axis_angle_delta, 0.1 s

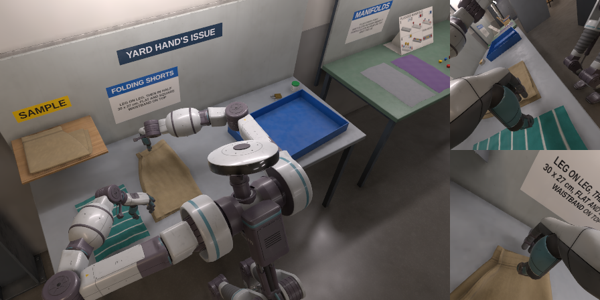R 889 114 884, 0 -1 -100, 100 -8 0, 37, tips 21 29 153, 30 87 155, 6 87 154. L 469 318 894, 1 -1 -100, -7 100 -1, 49, tips 21 -23 153, 30 -93 155, 6 -93 155. Base. Camera -496 492 2328, 57 -38 -73, -53 -85 2

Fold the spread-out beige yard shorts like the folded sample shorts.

right position: 0.8 -1.1 -0.2; rotation: 0.05 0.02 1.00 4.1; gripper: 3.8; thumb: 0.0 -0.1 0.0; index: 0.0 0.0 0.0; middle: 0.0 0.0 0.0
left position: 0.0 0.0 0.0; gripper: 4.9; thumb: 0.0 0.0 0.0; index: 0.0 0.0 0.0; middle: 0.0 0.0 0.0
base: 0.0 0.0 0.0
